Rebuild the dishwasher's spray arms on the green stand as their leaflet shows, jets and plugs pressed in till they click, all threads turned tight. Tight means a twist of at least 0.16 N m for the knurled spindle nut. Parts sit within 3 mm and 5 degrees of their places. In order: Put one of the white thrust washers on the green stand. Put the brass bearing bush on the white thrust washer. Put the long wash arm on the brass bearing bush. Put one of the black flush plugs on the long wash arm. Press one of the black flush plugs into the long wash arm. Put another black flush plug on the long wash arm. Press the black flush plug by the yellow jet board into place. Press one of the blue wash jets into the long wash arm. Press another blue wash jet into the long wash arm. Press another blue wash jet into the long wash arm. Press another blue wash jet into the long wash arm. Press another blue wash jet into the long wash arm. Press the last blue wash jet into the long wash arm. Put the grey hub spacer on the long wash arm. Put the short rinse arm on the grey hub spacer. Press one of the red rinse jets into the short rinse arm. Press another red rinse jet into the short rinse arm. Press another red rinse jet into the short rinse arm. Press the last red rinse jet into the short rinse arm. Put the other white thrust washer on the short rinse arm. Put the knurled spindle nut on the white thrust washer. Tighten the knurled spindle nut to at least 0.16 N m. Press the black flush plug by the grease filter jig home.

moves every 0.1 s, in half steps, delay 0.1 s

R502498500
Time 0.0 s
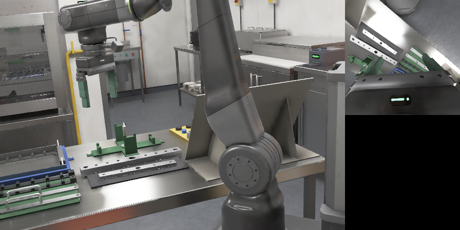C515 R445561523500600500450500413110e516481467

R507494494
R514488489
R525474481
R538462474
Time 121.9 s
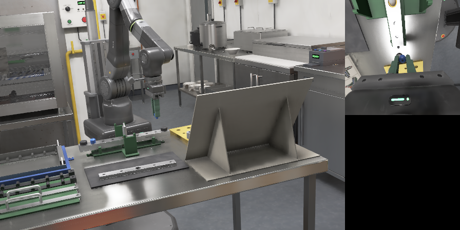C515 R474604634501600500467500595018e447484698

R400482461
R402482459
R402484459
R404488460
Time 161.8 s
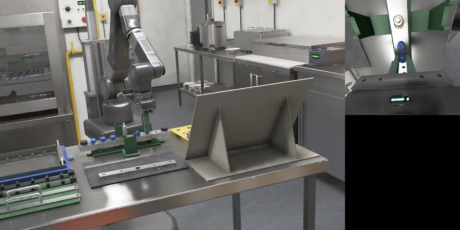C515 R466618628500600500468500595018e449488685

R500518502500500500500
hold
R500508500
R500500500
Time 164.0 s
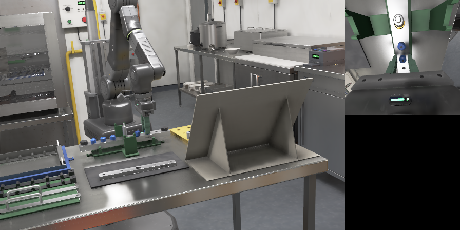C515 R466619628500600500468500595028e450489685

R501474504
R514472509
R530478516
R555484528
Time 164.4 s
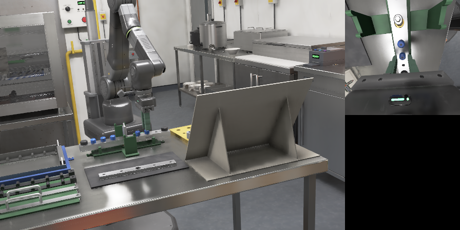C515 R467614629500600500468500595028e448487688

R577490537
R590494543
R593498544500500500507
R595502544
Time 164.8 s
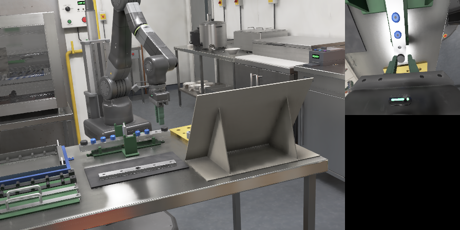C515 R483612636500600500468500595028e453487693

R595504546500500498500
R595504546
R595504546
R595504544
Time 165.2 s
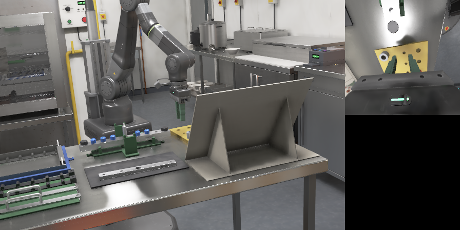C515 R504613646500600499468500595035e462489697

R595502544
R595504546
R593504546
R593504544
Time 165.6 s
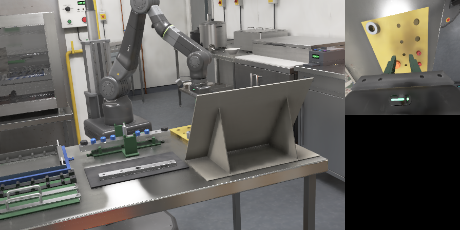C515 R526614656500600499468500595035e473493700

R590504543
R588504541
R582504540
R573508536
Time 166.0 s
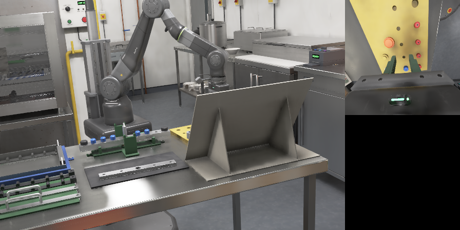C515 R546615665500600500468500595035e485499704

R561510530
R540512518
R518512511
R503506504
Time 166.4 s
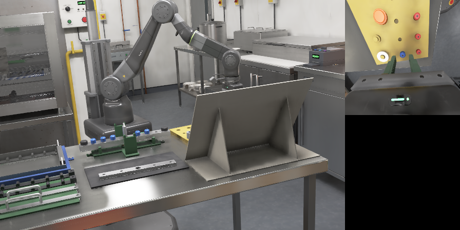C515 R560618672500600500468500595035e493504706

hold
R498498500
hold
hold
hold
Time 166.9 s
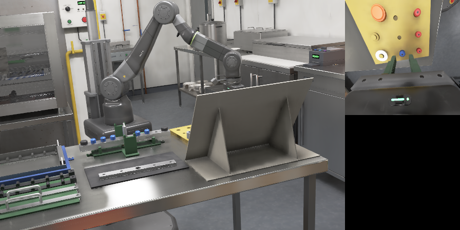C515 R561619672500600500468500595035e494505706

hold
hold
R496498499
hold
R496498501
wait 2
R498508500
R498518500
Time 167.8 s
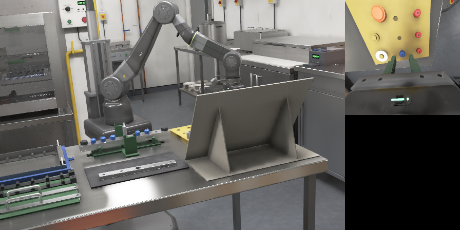C515 R561619672500600500468500595035e494505706

R498526500
R498530500
R496528501
R496520501
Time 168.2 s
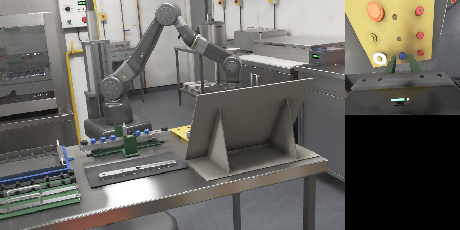C515 R561624672500600500468500595035e497507705

R498510500
hold
hold
R496496501500500500465
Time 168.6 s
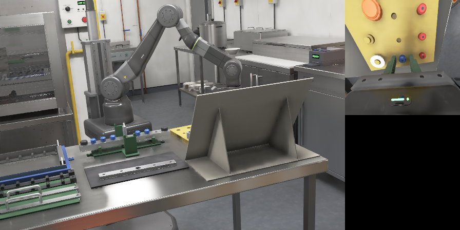C515 R561627672500600500468500595035e498509705

hold
R498498500
hold
hold
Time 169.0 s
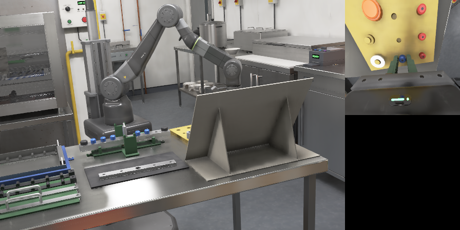C515 R561627672500600500468500595019e498509705

hold
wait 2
R498484500
R496472499
R487468497
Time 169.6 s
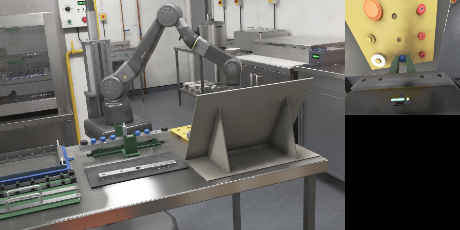C515 R561625672500600500468500595018e497508705

R476472491
R455472479
R432474469
R417478462
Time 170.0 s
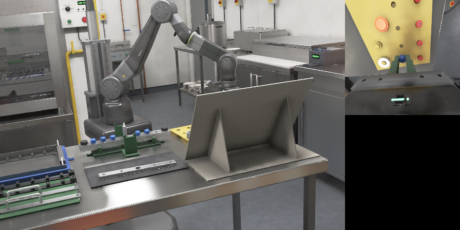C515 R554619668500600500468500595018e492504705

R410480459
R408482458
R408484458
R408486458
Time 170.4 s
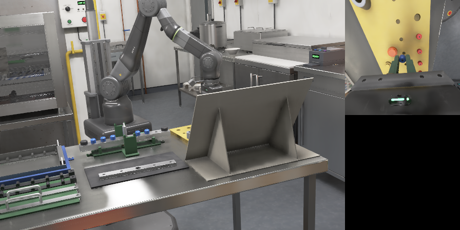C515 R534615659500600500468500595018e480496701

R406488458
R407486456
R408486458
R408486458
